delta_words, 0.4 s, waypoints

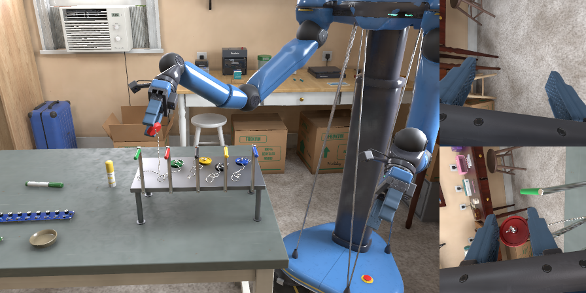R -182 319 860, -19 54 -82, -9 82 57, 40. L 378 498 703, -48 64 -59, 12 72 68, 94. Camera 636, 0 40 92, 100 0 0

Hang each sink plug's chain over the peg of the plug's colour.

R down 5 near 33 tipnear 3 ccw 1 tipright 10 close 4 L right 0
